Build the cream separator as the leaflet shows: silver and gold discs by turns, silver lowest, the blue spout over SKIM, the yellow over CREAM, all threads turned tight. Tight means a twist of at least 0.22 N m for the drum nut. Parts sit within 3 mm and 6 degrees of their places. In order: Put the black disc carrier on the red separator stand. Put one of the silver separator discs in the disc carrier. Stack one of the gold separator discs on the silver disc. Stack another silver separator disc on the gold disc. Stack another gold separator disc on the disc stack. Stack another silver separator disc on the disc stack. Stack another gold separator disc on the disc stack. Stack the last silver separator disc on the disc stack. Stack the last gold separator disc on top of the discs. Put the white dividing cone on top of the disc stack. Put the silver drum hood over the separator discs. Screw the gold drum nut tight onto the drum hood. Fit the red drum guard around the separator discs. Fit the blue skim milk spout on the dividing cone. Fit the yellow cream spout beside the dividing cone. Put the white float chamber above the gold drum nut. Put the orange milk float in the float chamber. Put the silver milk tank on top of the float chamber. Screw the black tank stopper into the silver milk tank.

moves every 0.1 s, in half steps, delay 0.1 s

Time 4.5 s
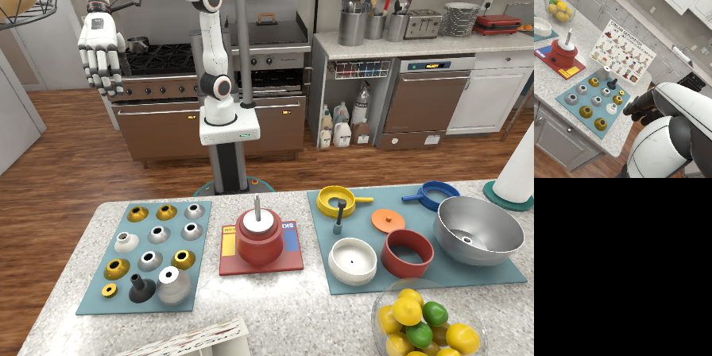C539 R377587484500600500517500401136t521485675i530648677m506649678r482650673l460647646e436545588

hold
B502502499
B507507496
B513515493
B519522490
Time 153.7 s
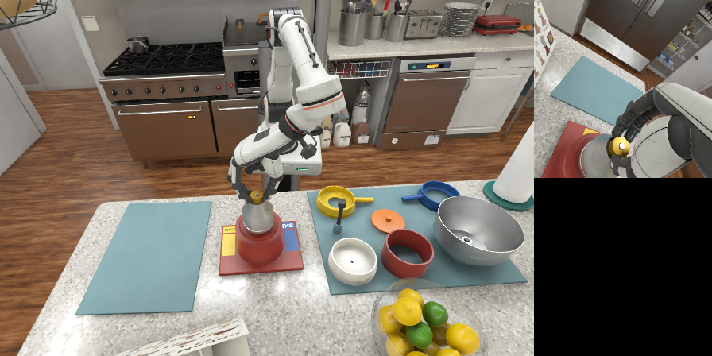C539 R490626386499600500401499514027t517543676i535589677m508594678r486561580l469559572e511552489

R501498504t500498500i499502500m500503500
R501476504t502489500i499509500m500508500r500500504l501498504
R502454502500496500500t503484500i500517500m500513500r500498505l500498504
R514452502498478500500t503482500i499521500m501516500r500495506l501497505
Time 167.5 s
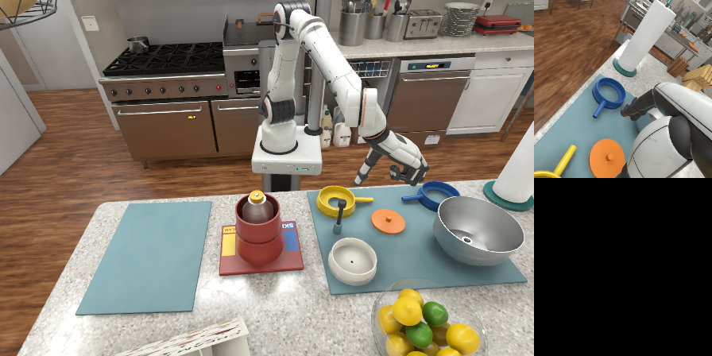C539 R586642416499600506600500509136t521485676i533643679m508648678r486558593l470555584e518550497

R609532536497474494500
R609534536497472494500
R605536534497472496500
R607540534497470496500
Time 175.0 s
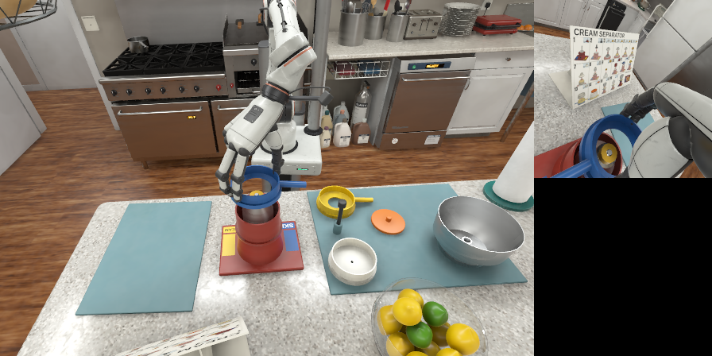C539 R490615387500600499424499434112t522503677i534635679m508637678r486561579l469560572e507545517

R500518500500496500500
R502538498502492500500
R500550500
R500550502
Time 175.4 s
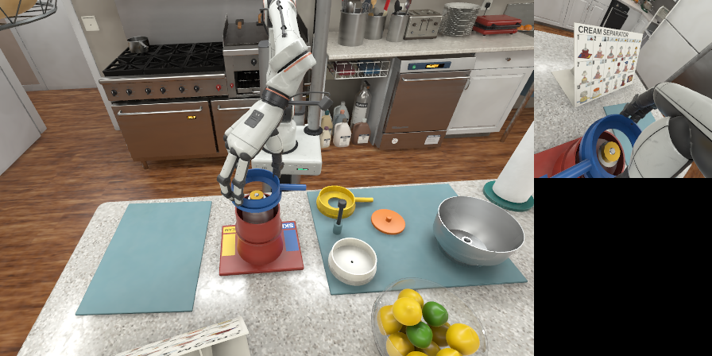C539 R490619386499600500427499432112t522503677i534635679m508637678r486561579l469560572e507545516

R499544504
R498534502
R498524502
R500518502
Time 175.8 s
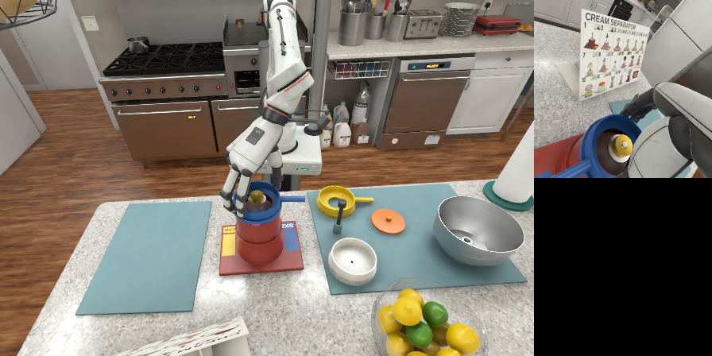C539 R490630387500600500427500432112t522503677i534635679m508637678r486561579l469560572e507545514

R500508502
hold
hold
R498498502t500516501i499495501m500489500
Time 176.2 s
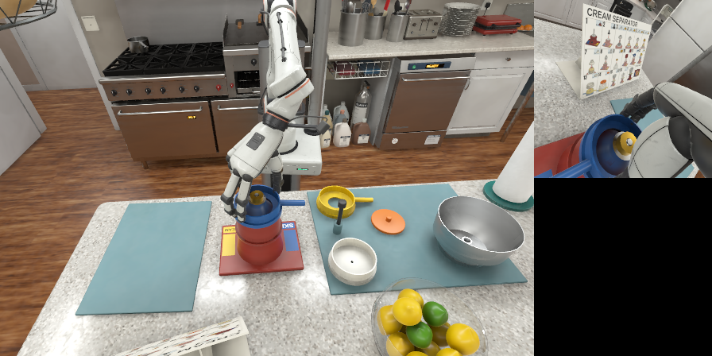C539 R491632387499600500427499432112t522503677i534635679m508637678r486561579l469560572e507545514

R498500502t500505500i500498500m500496500
R500502502t500499500i500501500m500501500
Rt500499500
Rt500499500i500502500m500502500
R498494500t500498500i500502500m500502500
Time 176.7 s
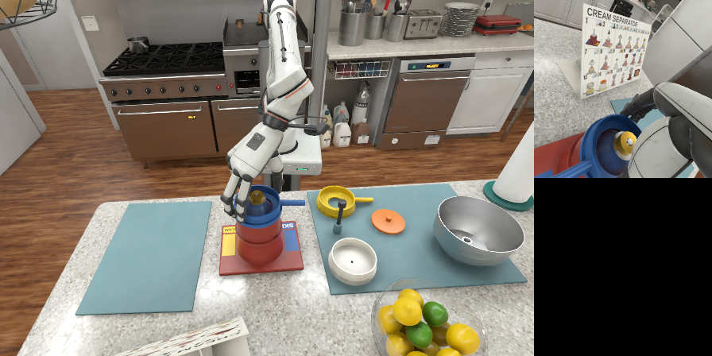C539 R491632387499600500427499432116t521500677i534637679m508639678r486561579l469560572e507545514

R498474500t500493500i500506500m500506500r500499502l500499502
R500450502t500486499i500507499m500510500r500496504l500500504
R505438505500506500500i500507499m501507500r500498508l500498505
R514438512502514502500r500499506l501497508
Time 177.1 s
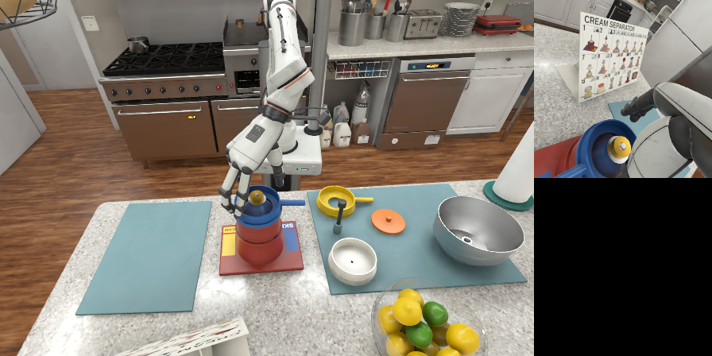C539 R491625387500600500426499432135t521488676i534643679m508647678r486558583l468559576e507545515

R539444526505526503500r500500504l502497505
R563454541507536505500t500499500r500500503l501498504
R581482552509540505500r500500503l500500502
R590512557510540502500r500500503l500500503
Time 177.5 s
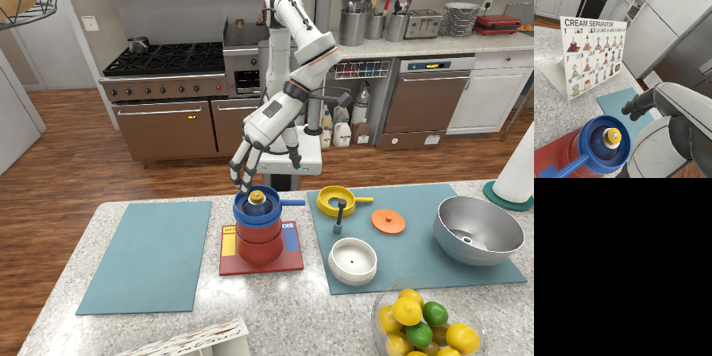C539 R503614395497600503412498453136t521485675i534648677m509648678r486557590l469556583e509545514

R590534557510538502500r500500503
R586544555510536502500r500500503
R583554554510534500500
R579558552510532498500
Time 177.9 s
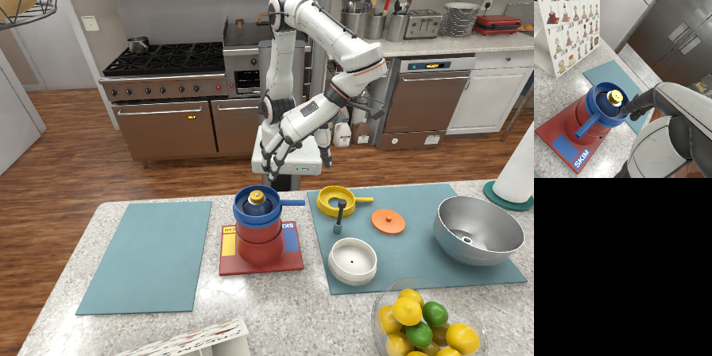C539 R520621406496600507403498477136t521485675i534648677m509648678r486557593l469556585e513546509

R575564551512532498500
R573568551512532498500
R570572548510532498500
R566574546508530497500
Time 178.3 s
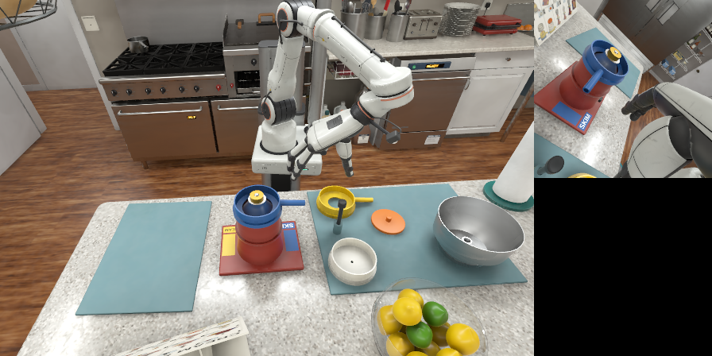C539 R537635417498599514400498501136t521485675i534648677m509648678r486557594l469556585e520549501

R561580543508530497500
R555584540508530497500
R543582530508526497500
R528574522505522495500
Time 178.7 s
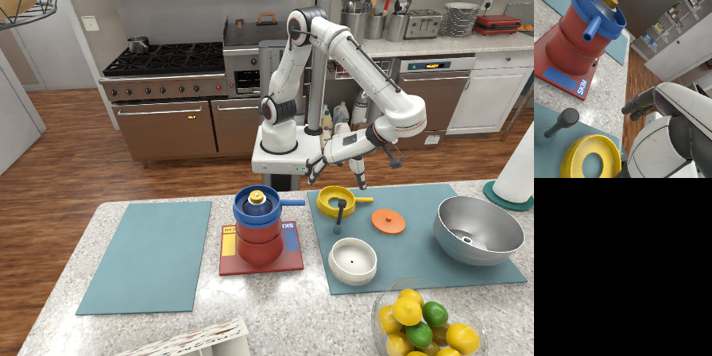C539 R551653426502598518403498524136t521485675i534648677m509648678r486557594l469556585e528553493

R514554512503516495500
R505536507501510496500
R499518504502504498500
hold
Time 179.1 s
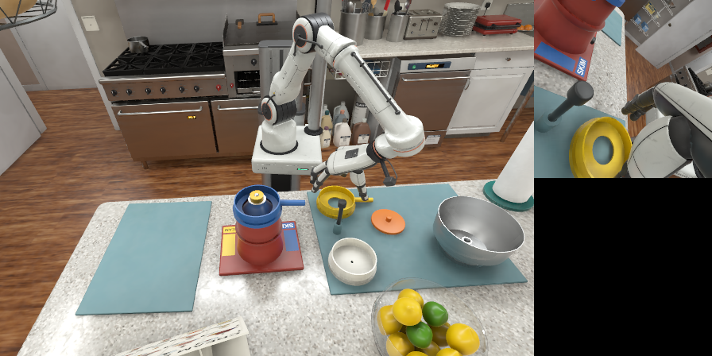C539 R554664428506598520406498534136t521485675i534648677m509648678r486557594l469556585e532557487

hold
hold
R496514501
R496530501
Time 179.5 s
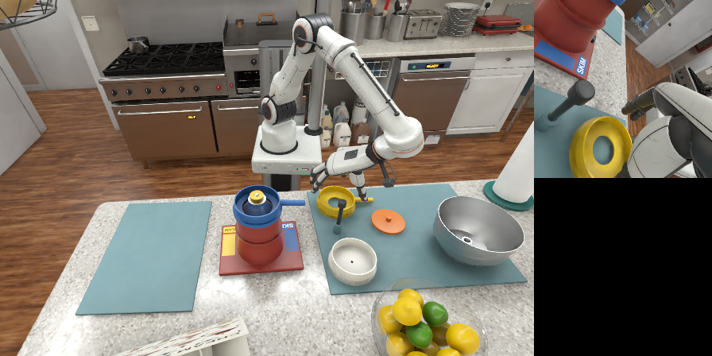C539 R554665428506598520406499534136t521485675i534648677m509648678r486557594l469556585e532557487

R496534503
R496528503
R498514502
R498502502
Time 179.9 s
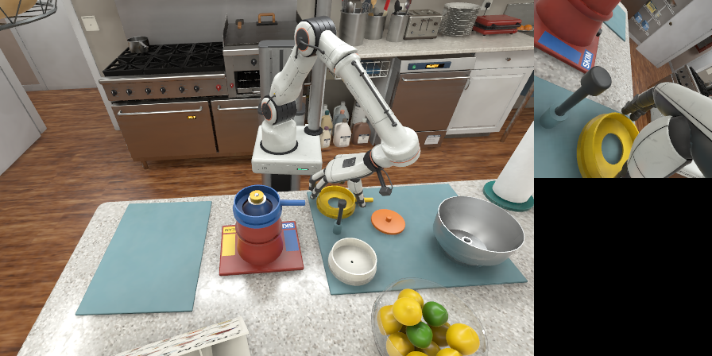C539 R554672428506598521406499534136t521485675i534648677m509648678r486557594l469556585e533558484

hold
hold
Rt500508501i500491501m500495500
Rt500514501i500486501m500489500
Rt500513501i500487500m500488500
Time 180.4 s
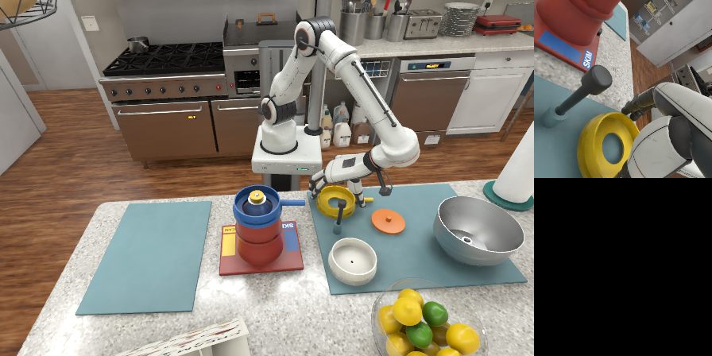C539 R554672429506598520406499534136t521487676i534645678m509647678r486557594l469556585e533558485

Ri500496500m500488500
Rt500498502m500501500l501500499
Rt500506502i499494502m500498501r500500496l501500497
Rt500515502i499490501m500494500l501501496
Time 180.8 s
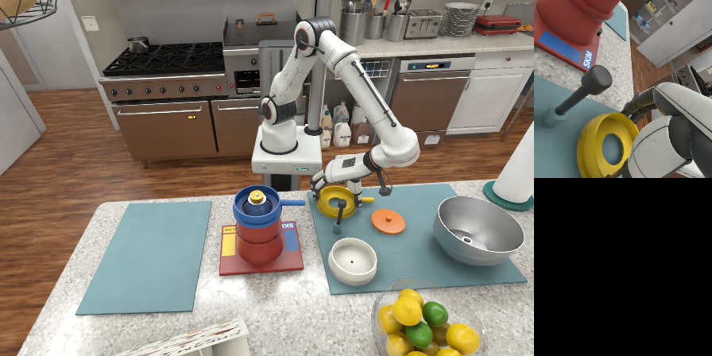C539 R554672429506598520406499534118t522496678i534635678m509636678r486557594l470556585e533558485

Rt501519503i499491501m500492500r500500496l501501496
R498492500i499489501m500492500r500500496l501501496
R498480500t500517502i499488501m500491500r500500496
R498464500500494500500r500501496l500501497
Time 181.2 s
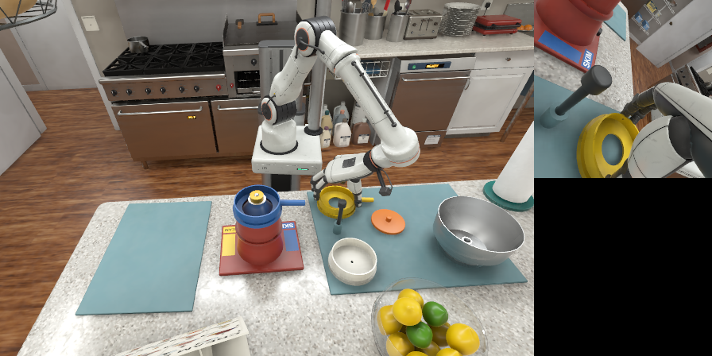C539 R554671428506598520406499534114t522498679i534633678m509634678r486557588l470557579e533558485

R496444501500484500500r500501496l500501497
R491426497500472500500r499501496l500501497
R482410491500458500500r499501496l500501497
R475408486500450500500
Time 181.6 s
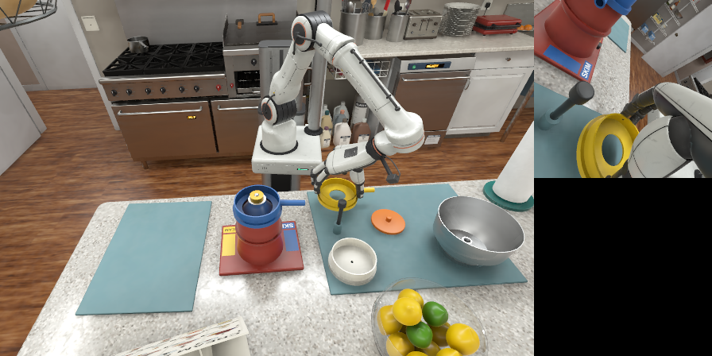C539 R553660428504598521402499522114t521498679i534633678m509634678r486558583l470558575e530555490

R469416483500448500500r500502498l500501498
R464426479500446502500
R460434476498444502500
R460442476498446502500r499502499
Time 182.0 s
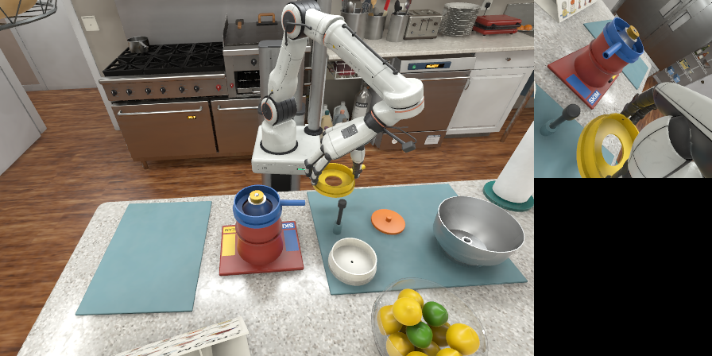C539 R546641424496598521402500482114t521498679i534633678m509634678r486560580l469560573e523549502

R458448476498446502500
R456452475498446500500
R454456475498446500500
R454460475498446500500
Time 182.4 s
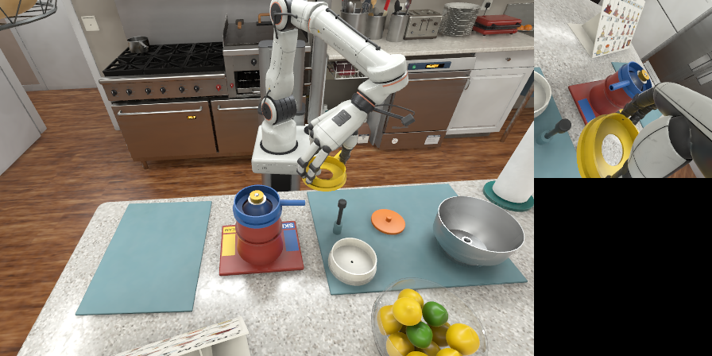C539 R537630417487598518418500443114t521498679i534633678m509634678r485561580l469560572e513546514

R453462473498446500500
R453464473498446500500
R453468473496446499500
R452470475496446499500
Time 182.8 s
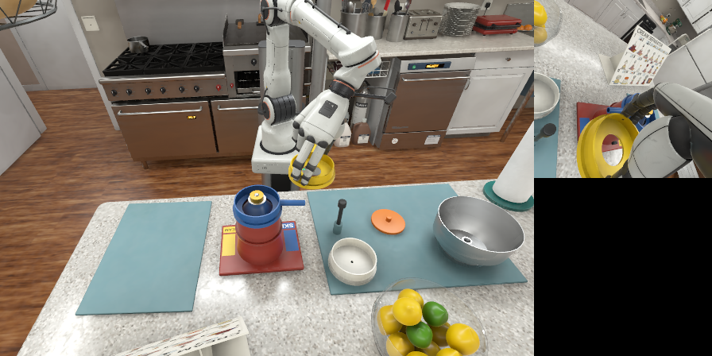C539 R527622411481597512448500415114t521498679i534633678m509634678r485561580l469560572e506545526

R452472475496446499500
R454476475498448498500
R456478475498452498500
R458482476496454499500
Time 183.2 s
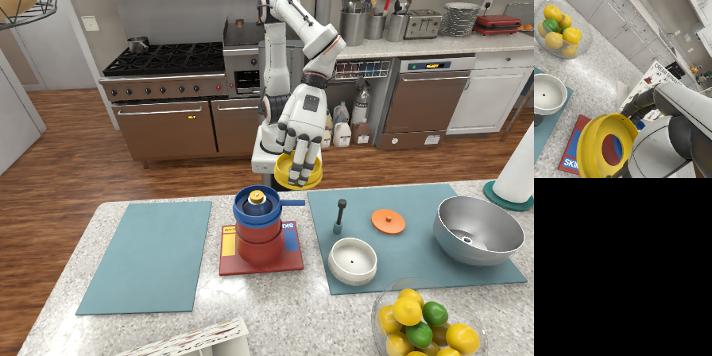C539 R517616405479598504487501401114t521498679i534633678m509634678r485561580l469560572e504546536

R460484478496456499500
R460486478498460498500
R462488478498460498500
R462490480498460498500
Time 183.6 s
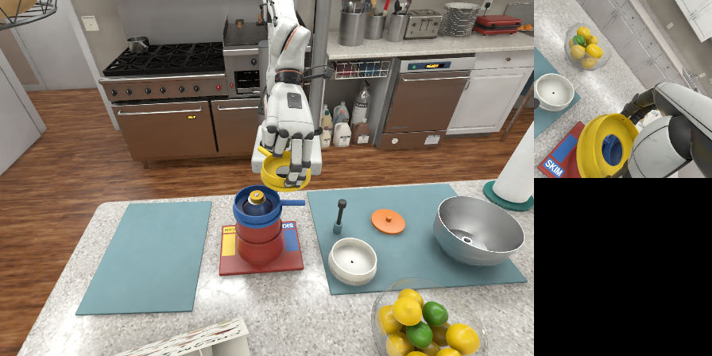C539 R508613399479598496522500402114t521498679i534633678m509634678r485561580l469560572e507546536

R462490480498460498500
R462494480500458498500
R460496478500454498500
R458498478500452498500
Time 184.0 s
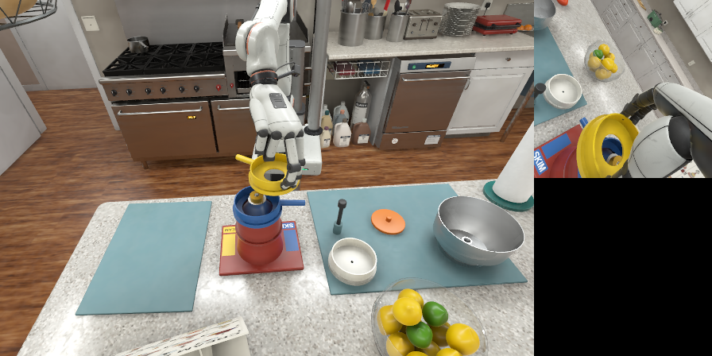C539 R499611393483598488556499417114t521498679i534633678m509634678r485561580l469560572e507545526

R458502478500448500500
R462506480500446500500
R467512481502448500500
R474516488502454500500
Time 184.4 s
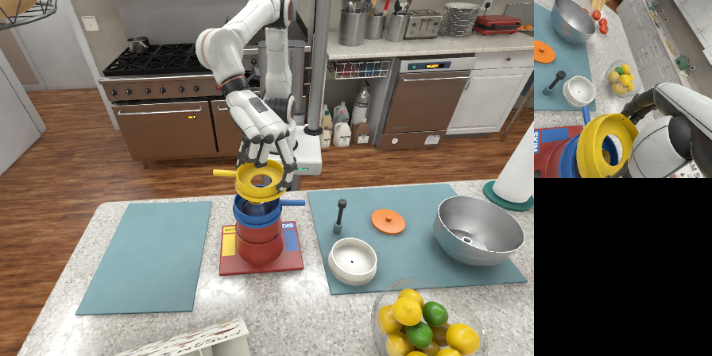C539 R491611388489598481584498446114t521498679i534633678m509634678r485561580l469560572e502546509

R483518495502462500500
R494512499502478500500
R498506500
hold
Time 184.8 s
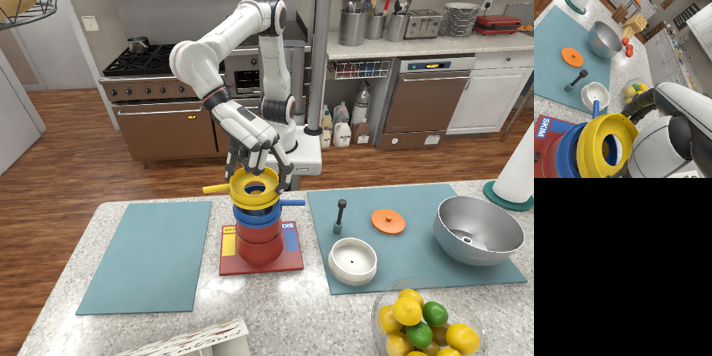C539 R489615386494598479595498468114t521498679i534633678m509634678r485561580l469560572e498548502

R501498504502500500500
hold
hold
hold
